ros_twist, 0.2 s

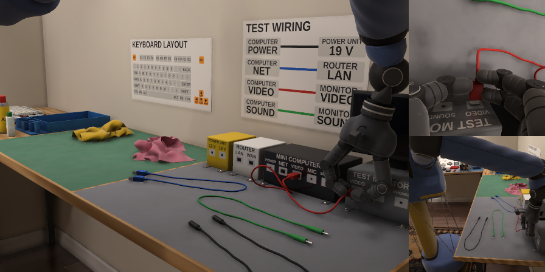R 584 -746 43, 2 23 -97, 33 92 22, 8, tips 0 -17 158, 15 9 160, -15 18 161. Base. Camera -323 -850 345, 88 43 -20, 44 -90 1

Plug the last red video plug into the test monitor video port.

twist: {linear: {x: 0.026, y: -0.006, z: 0.000}, angular: {x: 0.00, y: 0.00, z: 0.00}}
gripper: {position: 0.000}
thumb: {thumb_x: 0.000, thumb_y: 0.000, thumb_z: 0.000}
index: {index_x: 0.000, index_y: 0.000, index_z: 0.000}
middle: {middle_x: 0.000, middle_y: 0.000, middle_z: 0.000}
cmd_vel: {linear: {x: 0.000, y: 0.000}, angular: {z: 0.00}}
